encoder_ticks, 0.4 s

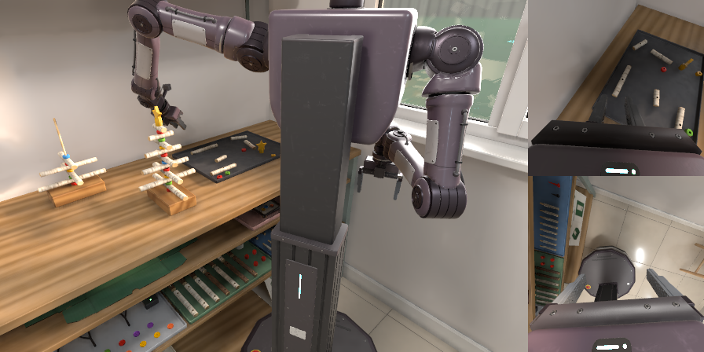R joints -21 8 -22 117 -8 -95 31, 307 -105 23, 0 0 -100, 0 -100 0, 110. L joints 39 114 -104 85 18 29 -87, 278 702 160, 67 0 -74, 1 -100 0, 31. Torso joints 806. Base. Camera -751 -184 611, 80 39 -47, 43 -90 -1
1810,2141,1795,3381,1961,969,2403,110,2497,3350,865,3012,2248,2380,1059,31,806,0,0,2048

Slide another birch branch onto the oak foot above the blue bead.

1810,2141,1795,3382,1961,969,2403,110,2449,3154,982,2816,2182,2503,942,31,806,0,0,2048
